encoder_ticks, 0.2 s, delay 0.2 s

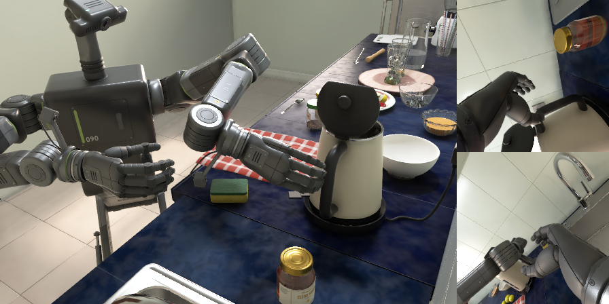R joints 92 22 -75 87 -89 16 -93, 546 142 288, -21 98 -4, 98 21 -1, 64, tips 15 7 125, 21 86 126, 4 87 125, -12 87 122, -28 89 109. L joints -50 147 51 82 55 -92 30, 584 416 213, -19 86 -47, -98 -21 1, 61, tips 15 -9 125, 21 -84 125, 4 -85 125, -12 -85 122, -28 -87 109. Torso joints 273. Camera 1199 135 654, -85 18 -50, 24 97 -5
3093,2297,1196,3036,1030,2234,985,64,15,7,125,21,86,126,4,87,125,-12,87,122,-28,89,109,1474,3716,2626,2984,2679,997,2390,61,15,-9,125,21,-84,125,4,-85,125,-12,-85,122,-28,-87,109,273

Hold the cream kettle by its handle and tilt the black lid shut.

3104,2302,1225,3069,946,2258,1059,64,15,7,125,21,86,126,4,87,125,-12,87,122,-27,89,109,1542,3715,2586,3019,2706,1003,2410,61,15,-9,125,21,-85,125,4,-85,125,-12,-85,122,-27,-87,109,230
